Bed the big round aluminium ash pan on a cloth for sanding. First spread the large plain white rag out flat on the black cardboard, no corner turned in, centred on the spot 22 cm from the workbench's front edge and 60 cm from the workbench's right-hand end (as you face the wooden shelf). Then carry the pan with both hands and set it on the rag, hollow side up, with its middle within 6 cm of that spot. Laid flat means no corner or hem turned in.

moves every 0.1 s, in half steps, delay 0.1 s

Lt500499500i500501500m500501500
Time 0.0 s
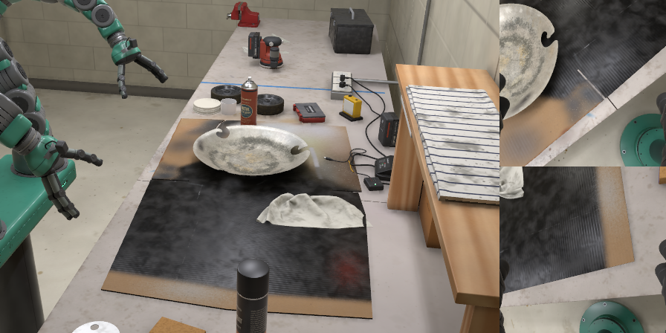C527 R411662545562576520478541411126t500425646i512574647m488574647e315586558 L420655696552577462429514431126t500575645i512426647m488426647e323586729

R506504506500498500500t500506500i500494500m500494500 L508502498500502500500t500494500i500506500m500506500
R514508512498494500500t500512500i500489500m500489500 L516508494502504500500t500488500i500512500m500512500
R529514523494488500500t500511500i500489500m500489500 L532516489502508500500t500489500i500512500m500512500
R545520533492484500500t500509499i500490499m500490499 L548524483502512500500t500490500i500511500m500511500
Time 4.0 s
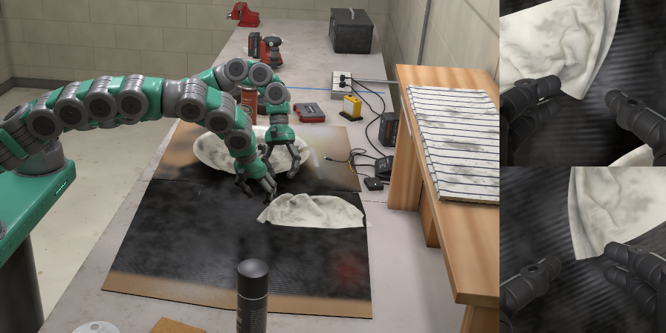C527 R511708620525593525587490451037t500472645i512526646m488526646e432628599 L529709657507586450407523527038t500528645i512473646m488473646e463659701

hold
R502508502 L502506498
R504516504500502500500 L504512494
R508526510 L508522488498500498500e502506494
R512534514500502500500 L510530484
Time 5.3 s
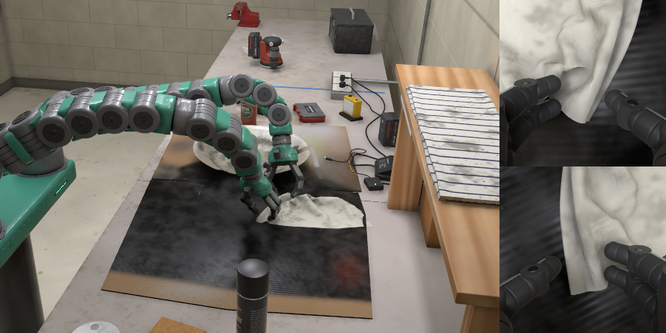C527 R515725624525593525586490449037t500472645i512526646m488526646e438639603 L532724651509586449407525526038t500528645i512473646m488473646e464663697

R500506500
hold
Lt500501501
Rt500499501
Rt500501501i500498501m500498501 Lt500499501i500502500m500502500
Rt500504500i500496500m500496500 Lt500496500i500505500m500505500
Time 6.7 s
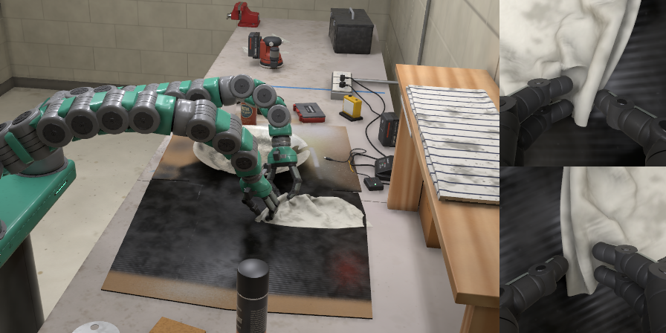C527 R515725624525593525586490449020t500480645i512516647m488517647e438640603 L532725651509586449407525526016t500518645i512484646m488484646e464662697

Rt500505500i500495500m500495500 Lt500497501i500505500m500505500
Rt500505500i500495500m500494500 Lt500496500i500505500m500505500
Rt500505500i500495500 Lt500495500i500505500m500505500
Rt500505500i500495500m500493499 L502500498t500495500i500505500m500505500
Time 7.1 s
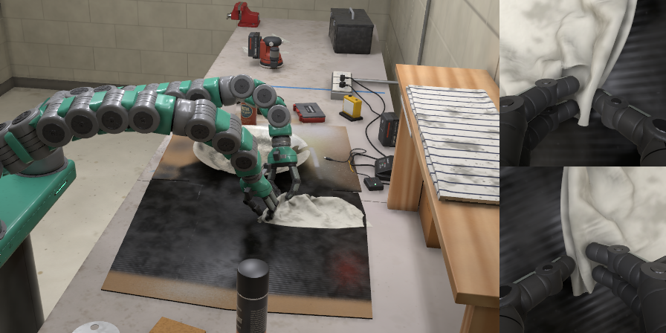C527 R516725624526593525585490449010t500485645i512510647m488515647e438639603 L532725651509586449407525526006t500513645i512490647m488490647e464662697

R498508502t500505500i500495500m500492499 Lt500496500i500505500m500505500
Rt500505500i500495500 Lt500496500i500505500m500505500
Rt500505500i500494500m500492499 Lt500495500i500505500m500506500
Rt500505500i500495500m500492499 Li500505500m500506499
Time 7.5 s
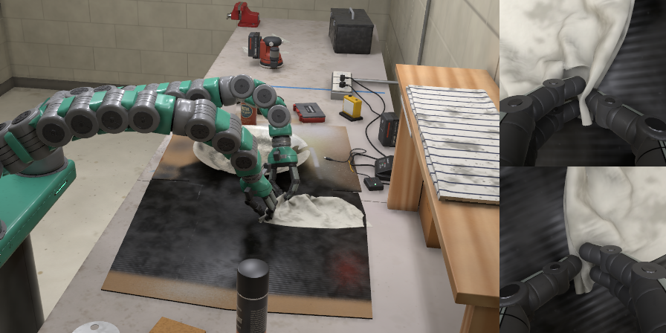C527 R516725624526593525585489449001t500491646i512504647m488513648e438639603 L532725651509586449407525526000t500508645i512495647m488494647e464662697

Rt500505500m500492499 Lt500495500m500506499
Rt500506500m500491499 Lt500497499i500503499m500504499
Rt500506499m500491498 Lt500486493i500512494m500513494
Rt500503499m500490498 Lt500475485i500521488m500522488
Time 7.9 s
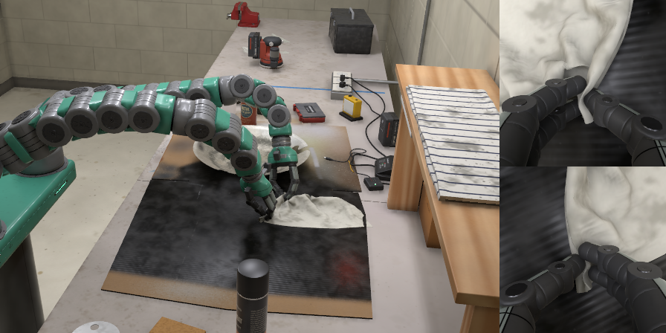C527 R516724624526593524585489449000t500494647i512505649m488512649e438639603 L532724651509586449407525525000t500508647i512495648m488494648e464662697

Rm500490498 Lt500468478i500527483m500528483
Rm500490498 Lt500469479i500527484
Rt500504498i500494497m500494497 Li500526485
Rt500516492i500486493m500486493 Lm500527484
Rt500526484i500478487m500478488
Rt500532478i500472483m500474486 L500502500
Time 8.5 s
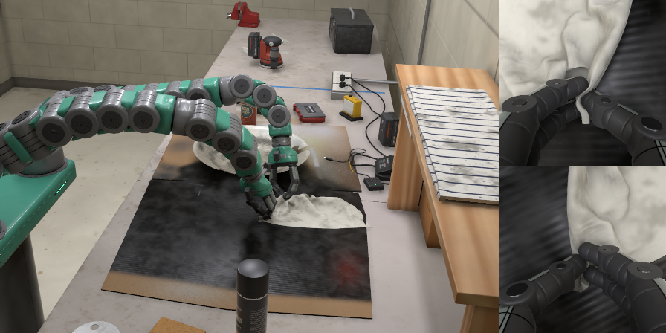C527 R516725624526593525585489449000t500495646i512504648m488507647e438639603 L532724651509585449407525525000t500505645i512497647m488496647e464662697

Rm500474486
hold
Ri500477486 L500504500
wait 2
R498506502 L500506500
hold
L500508500
hold
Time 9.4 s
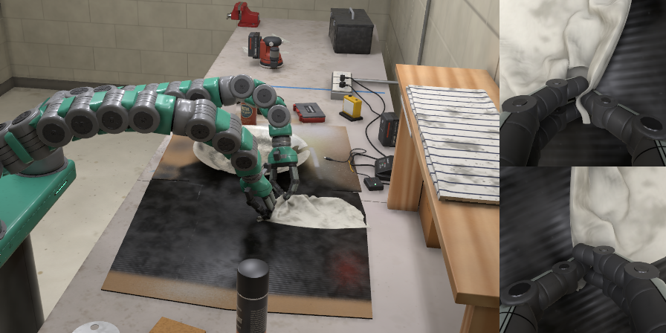C527 R516725624526593525585490449000t500498645i512500646m488507647e438639603 L533724651509585449407526525000t500505645i512497647m488496647e464662697

hold
hold
hold
L498506500
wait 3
R498504502
R496498502 L496498500
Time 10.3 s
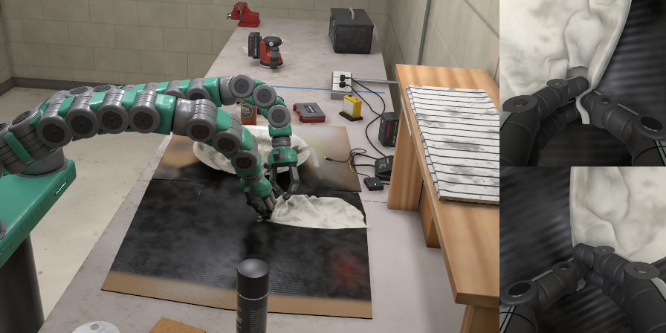C527 R516725624526593525585490449000t500498645i512500646m488507647e438639603 L533724651510585449407526525000t500505645i512497647m488496647e464662697

R492490502 L492490502
R490478502t500527481i500479487m500476487 L490480502
R490472500t500522486i500483490m500481490 L488474502t500475485i500521488m500523488
R490472500t500517491i500488494m500485494 L488476500t500480489i500517491m500518491
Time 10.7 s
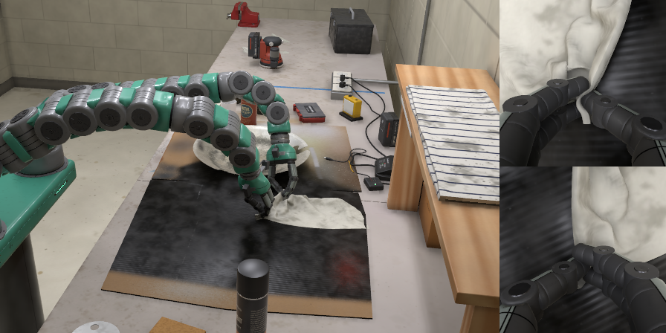C527 R514722625525593525586490449000t500498645i512499646m488507647e437637603 L531722651509585449407525525000t500505645i512497647m488496647e463658697

R492476502t500515492i500489495m500487494 L492478500t500485493i500513494m500514494
R496484502 L496484500
hold
hold
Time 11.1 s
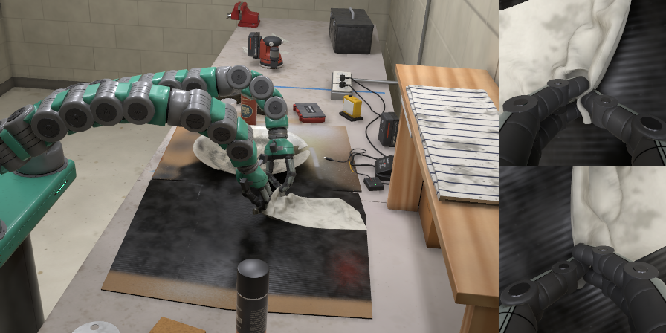C527 R512718625525593525586490449000t500497646i512499646m488507647e434633603 L529718651509586449407525525000t500506646i512497647m488496648e461653697

hold
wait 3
R500498502
hold
hold
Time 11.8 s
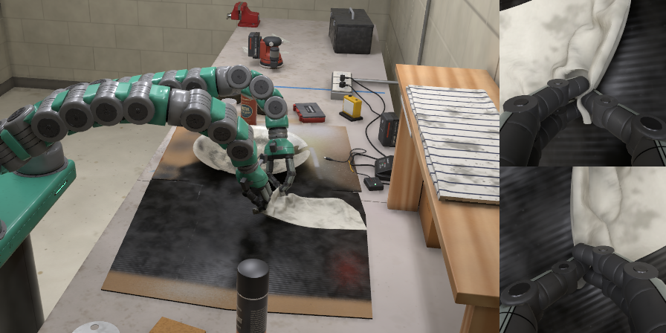C527 R512718625525593525586490449000t500497646i512499646m488507647e435633603 L529718651509586449407525526000t500506646i512497647m488496648e461653697

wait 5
R498496498 L498494498
R494490496 L494490496
R490480492498500498500 L488480494500498498500
R486472488 L482474490502496498500
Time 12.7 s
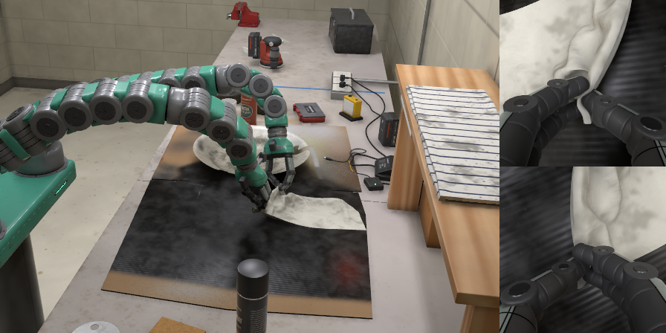C527 R512716625526593525586490449000t500497646i512499646m488507647e434632602 L529716651509585449407525525000t500506646i512497647m488496648e461652697

R483460480498500498500 L476464483502496498500
R479450473498500498500 L473450479502496498500
R473438469498500498500 L467440475502492498500
R469432465496500498500 L465430469504490498500
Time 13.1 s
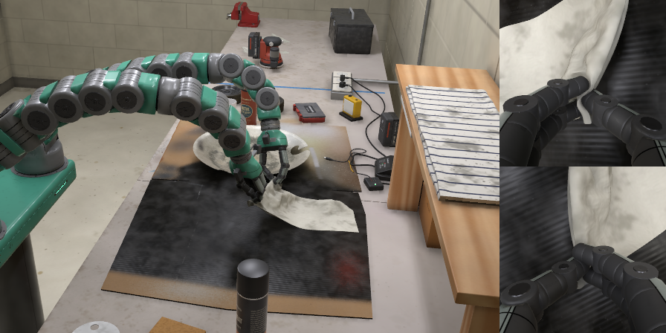C527 R508707620528593523585488449000t500497646i512499646m488507647e429625600 L524708647512586450406527523000t500506646i512497647m488496648e455640694

R467428459496500496500 L461426465504492498500
R467420455496500496500 L461422461504492498500
R467422451496500496500 L457424457504490498500
R467424451494500496500t500516491i500488494m500486494 L457422455504488496500
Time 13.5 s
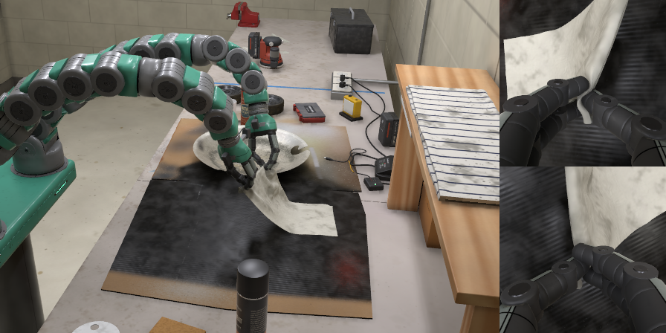C527 R501691611531593521585483449000t500497646i512499646m488507647e419612595 L515692639517587454405528517000t500506646i512497647m488496648e444624688

R465424449494500496500t500515492i500489494m500487494 L459420453504488496500
R465426447496500496500 L457424451504488496500
R465424447496498496500 L455426449504488496500
R465424445494500494500 L455426449504488496500
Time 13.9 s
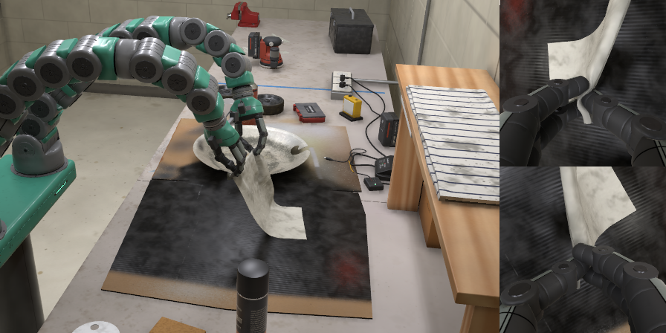C527 R493675600534592518584478450000t500497646i512499646m488507647e409601589 L506676629524587458405531509000t500506646i512497647m488496648e431610679

R467428443494500494500t500516491i500488494m500486494 L455424447504488496500
R467432441494500494500t500515492i500489494m500487494 L453432443504486496500
R467438439494500494500 L455440441504486496500
R468446437494500494500 L456444437506486496500
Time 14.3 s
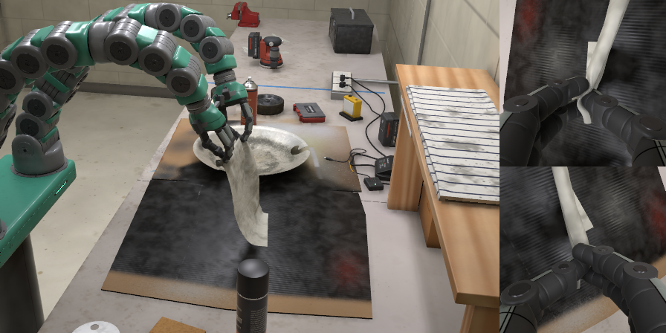C527 R486660588539591514583472451000t500497646i512499646m488507647e398592583 L497661618531588463406534500000t500506646i512497647m488496648e418600669

R470452433494500494500 L458450437506484496500
R470456431494498494500 L458458435504484494500
R470460429492498494500 L456460431504484494500
R470464429492500494500 L456464429506484494500
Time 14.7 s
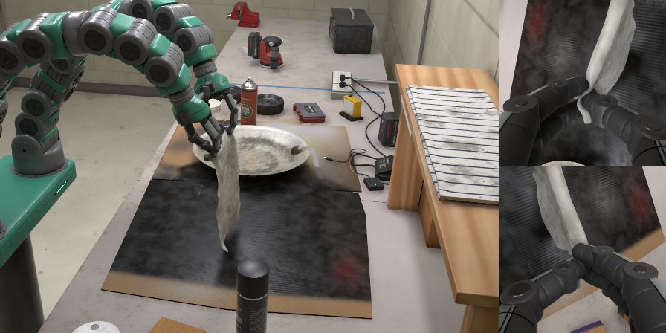C527 R480650574543590511582466453000t500497646i512499646m488507647e388587576 L488650605538588471408537491000t500506646i512497647m488496648e408596658

R474468437492500494500 L460470437506486496500
R475470441494500494500 L465472443504488496500
R481476454496500494500 L473476453502488496500
R485480460496500496500 L475480461502490498500
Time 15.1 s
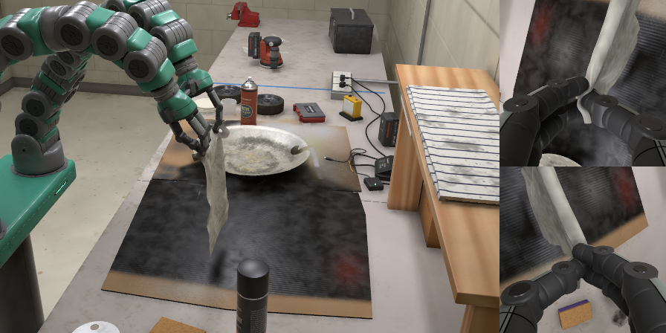C527 R474643561547588507580460455000t500497646i512499646m488507647e380583570 L480644592544587478410541483000t500506646i512497647m488496648e402597648

R489486472496500498500 L483486474502494498500t500484492
R492492482 L490492484502496498500e506514488
R496496492 L496498492
hold
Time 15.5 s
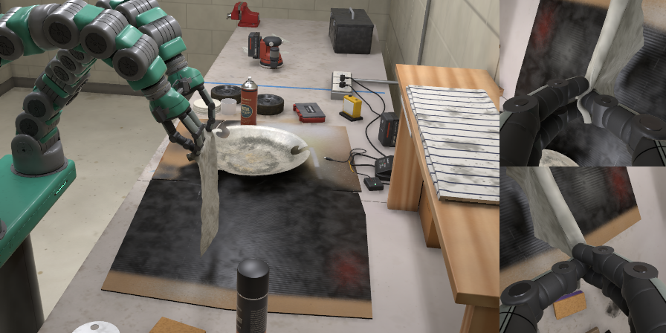C527 R472641556549587505579458456000t500497646i512499646m488507647e377582567 L477641587546587481412543480000t500506646i512497647m488496648e402599643

hold
hold
R500500500500500498500
hold
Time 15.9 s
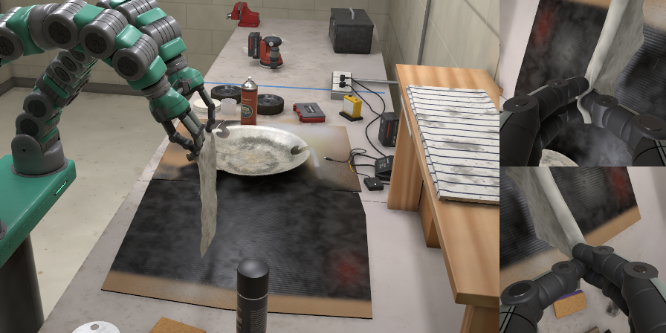C527 R472641555549587505579458456000t500497646i512499646m488507647e377582567 L476641587546587481412543480000t500506646i512497647m488496648e402600643

hold
hold
hold
hold
